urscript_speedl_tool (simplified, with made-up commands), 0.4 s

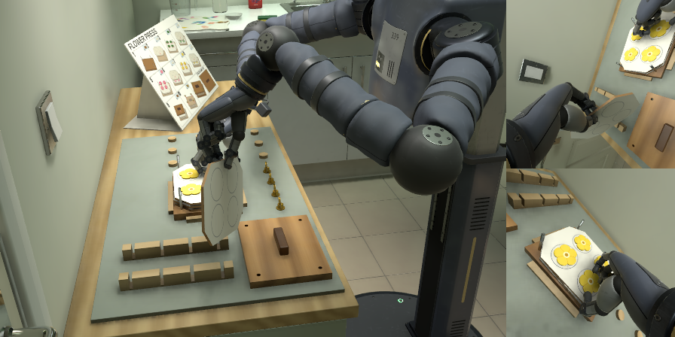R -103 587 1133, 0 100 0, -90 0 -43, 27, tips 16 18 107, 17 76 108, 6 43 69, -10 41 61, -21 40 55. L -66 424 859, -4 94 -33, 93 -8 -36, 0, tips 15 -39 124, 24 -55 125, 6 -54 125, -11 -43 56, -22 -42 51. Base. Camera 635, -1 46 89, 100 3 0

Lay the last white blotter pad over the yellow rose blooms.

right: speedl(in_tool([-0.088, -0.066, -0.042, 0.00, 0.00, -0.03]), a=5)
right: rq_move(168)
right: set_thumb([0.001, -0.009, 0.008])
right: set_index([-0.003, 0.009, 0.008])
right: set_middle([0.000, 0.000, 0.007])
right: set_ring([0.000, -0.002, 0.007])
right: set_little([-0.001, -0.001, 0.007])
left: speedl(in_tool([0.150, 0.016, -0.051, -0.01, -0.82, 1.23]), a=5)
left: rq_move(255)
left: set_thumb([0.000, 0.000, 0.000])
left: set_index([0.000, 0.000, 0.000])
left: set_middle([0.000, 0.000, 0.000])
left: set_ring([0.000, 0.000, 0.000])
left: set_little([0.000, 0.000, 0.000])
set_base([0.000, 0.000, 0.000])
